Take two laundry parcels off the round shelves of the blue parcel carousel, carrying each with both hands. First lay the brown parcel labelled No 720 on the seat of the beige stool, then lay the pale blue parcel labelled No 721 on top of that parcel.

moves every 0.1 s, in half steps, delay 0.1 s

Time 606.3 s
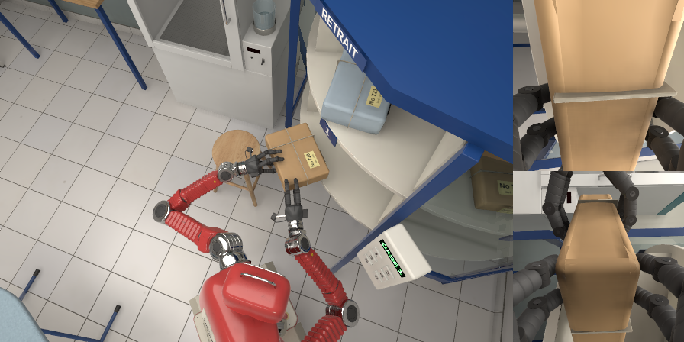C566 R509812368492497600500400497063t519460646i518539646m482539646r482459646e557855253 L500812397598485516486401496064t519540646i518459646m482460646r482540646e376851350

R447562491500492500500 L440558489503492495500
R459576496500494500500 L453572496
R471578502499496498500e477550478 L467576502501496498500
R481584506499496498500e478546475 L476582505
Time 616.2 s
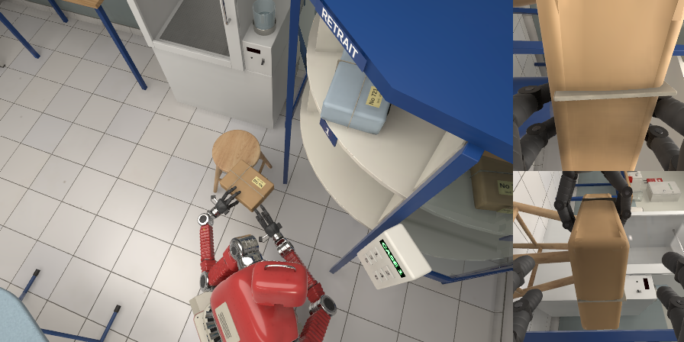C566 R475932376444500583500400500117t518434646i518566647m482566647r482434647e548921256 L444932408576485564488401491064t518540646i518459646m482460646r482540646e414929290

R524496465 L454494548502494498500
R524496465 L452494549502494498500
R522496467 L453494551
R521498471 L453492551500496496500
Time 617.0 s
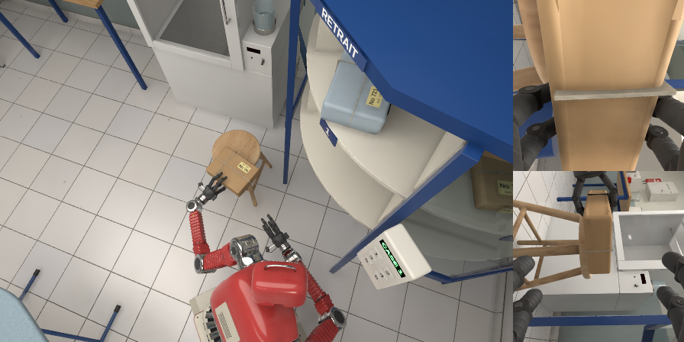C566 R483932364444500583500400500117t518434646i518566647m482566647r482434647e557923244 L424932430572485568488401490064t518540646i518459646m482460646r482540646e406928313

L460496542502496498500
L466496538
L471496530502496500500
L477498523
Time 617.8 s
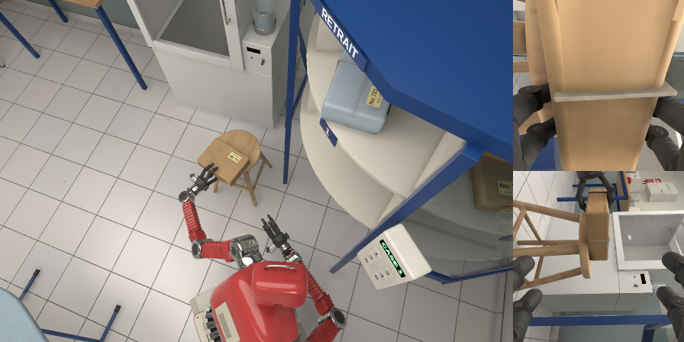C566 R484932364444500583500400500117t518434646i518566647m482566647r482434647e558923244 L412933443570485570490401489064t518540646i518460646m482460646r482540646e403924329

hold
hold
L500496500
hold
hold
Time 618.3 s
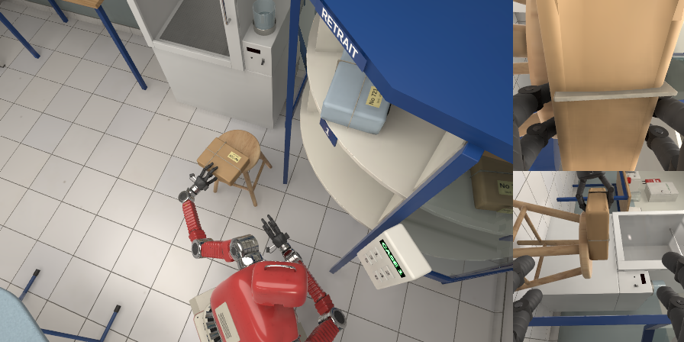C566 R484932364444500583500400500117t518434646i518566647m482566647r482434647e558923244 L412933444570485570490401489064t518540646i518460646m482460646r482540646e403924329

hold
L500498500500500500500t500478496i500538489m500537489r500467493
Lt500491499i500517498m500517498r500486499
Lt500501500i500500501m500500501r500500501
Li500499500m500499500r500501500
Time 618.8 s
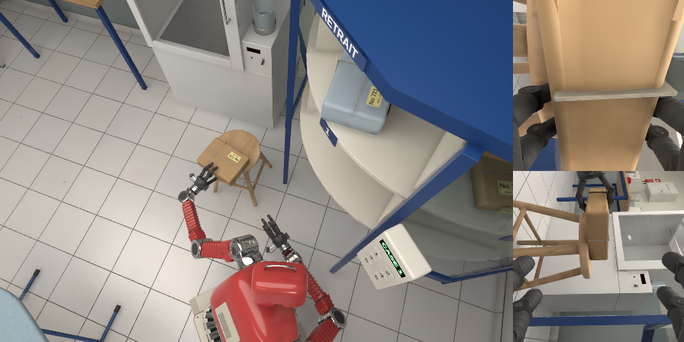C566 R484932363444500583500400500117t518434646i518566647m482566647r482434647e558923244 L412933443570485570490401489065t518541646i518459646m482460646r482541647e403924329

hold
L500498500t500500499i500500499m500500499
Lt500502500i500499500m500499500r500501500
Lt500506500i500495500m500495500r500505500
Lt500510500i500490500m500490500r500510499
Lt500510500i500489500m500489500r500512499
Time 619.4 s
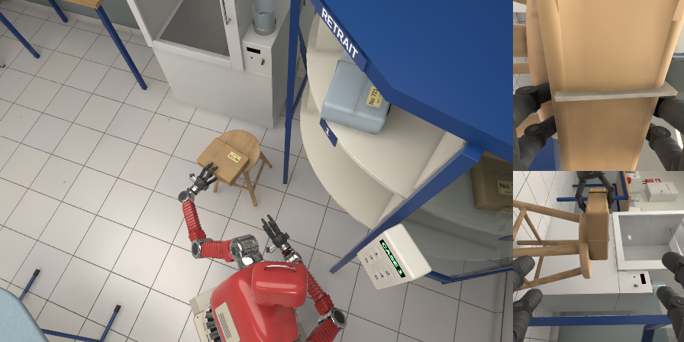C566 R484932363444500583500400500117t518434646i518566647m482566647r482434647e558923244 L412933444570485570490401489072t518544646i518456646m482456646r482544647e403924329

Lt500508500i500491500m500491500r500509500
hold
hold
hold
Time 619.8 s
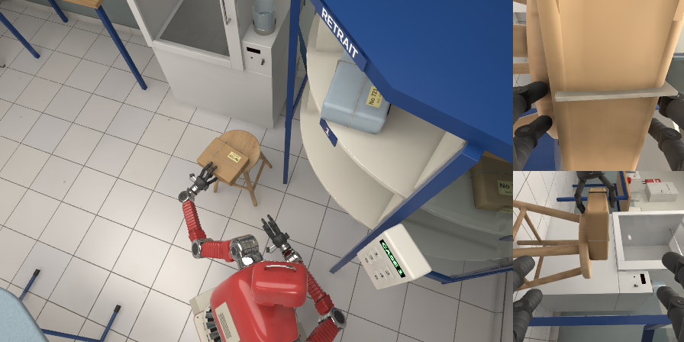C566 R484932363444500583500400500117t518434646i518566647m482566647r482434647e558923244 L412933444570485570490401489094t518555646i518445647m482445647r482555647e403924329

hold
hold
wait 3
L498498498
L496500494
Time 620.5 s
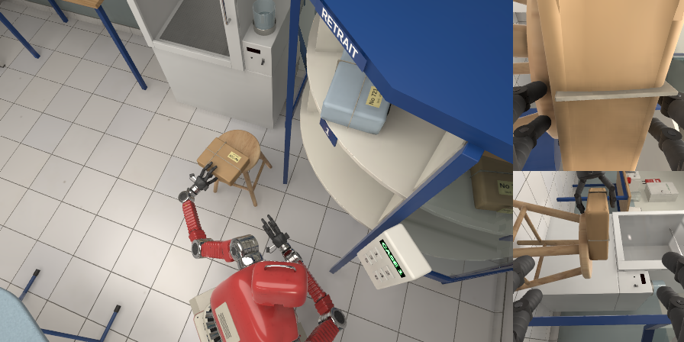C566 R484932363444500583500400500117t518434646i518566647m482566647r482434647e558923244 L412933443570485570490401489095t518556646i518445647m482445647r482556647e403924329

L489500487
L485498481
L478496471
L474496461
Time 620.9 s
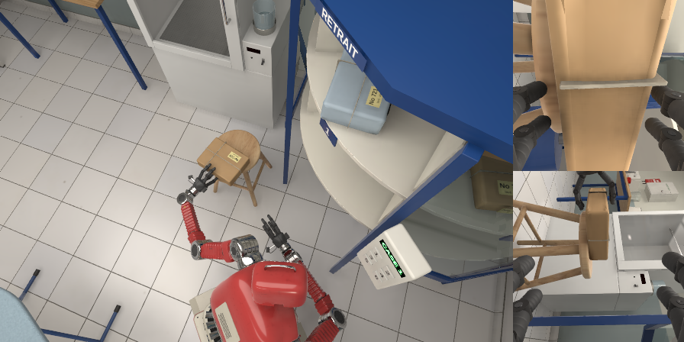C566 R484932364444500583500400500117t518434646i518566647m482566647r482434647e558923244 L409933440570485570490401489095t518556646i518445647m482445647r482556647e402924327

L468492454496498504500
L467488452490496509500
L476478461483494513500
L487472477479492517500
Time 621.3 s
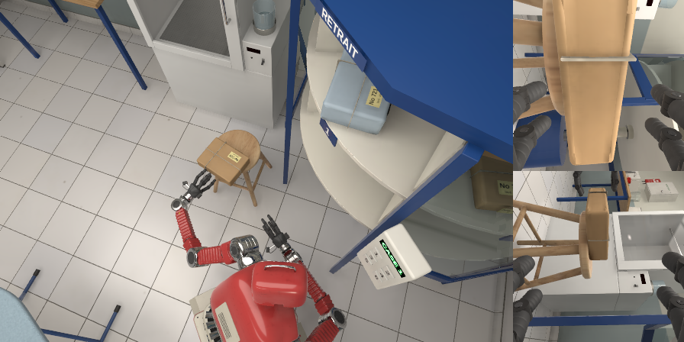C566 R484932363444500583500400500117t518434646i518566647m482566647r482434647e558923244 L402932431569492572494400494095t518556646i518445647m482445647r482556647e399921318

L498464492477492519500
L504462502477492519500
L508462508477492519500
L513466513477490519500
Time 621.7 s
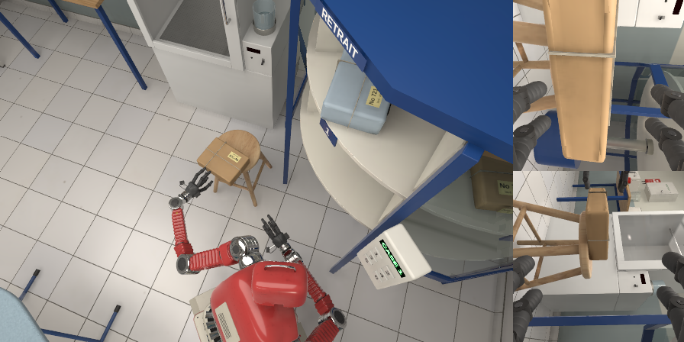C566 R484932364444500583500400500117t518434646i518566647m482566647r482434647e558923244 L402925430564514576509401511095t518556646i518445646m482445647r482556647e390911308

L519470525479490517500
L526476535481492515500
L530486540489496511500
L532494540496498504500
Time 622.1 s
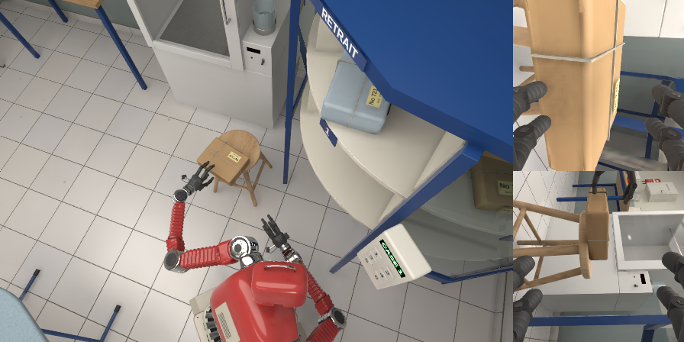C566 R484932363444500583500400500117t518434646i518566647m482566647r482434647e558923244 L407920436556533576520406527095t518556646i518445646m482445647r482556647e380894308

L536498544
L543496548
L545498552
L543498554i500502501
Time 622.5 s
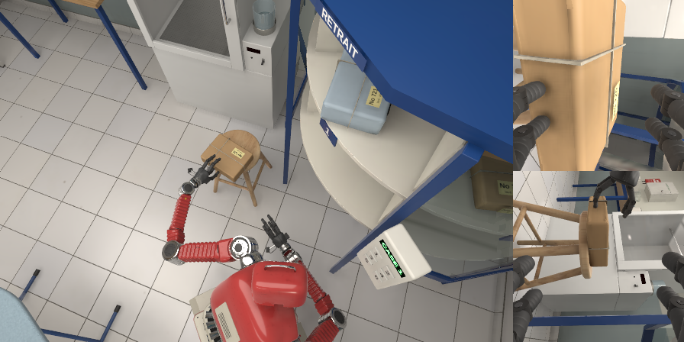C566 R484932363444500583500400500117t518434646i518566647m482566647r482434647e558923244 L415920445555534576520406528096t518556646i518443646m482444646r482556647e378890318

L536498546
L530496536m500502501
L521498527
L517498519
